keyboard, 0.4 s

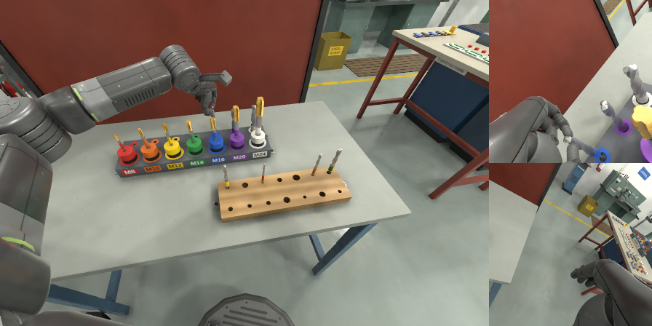R 556 175 138, 0 100 0, 18 0 98, 96, tips 15 -12 123, 21 106 124, 4 106 125, -13 107 122, -28 104 102. L -114 388 574, 1 100 5, -18 5 -98, 2, tips 19 -34 107, 18 -57 109, 7 -45 63, -10 -42 56, -22 -42 51. Base. Head 11 46. Camera 529, -1 75 66, 100 1 0

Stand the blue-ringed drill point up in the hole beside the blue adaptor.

L> f18 s1 x2 thumb -1 0 1 index 1 0 -1 ring -1 -1 0
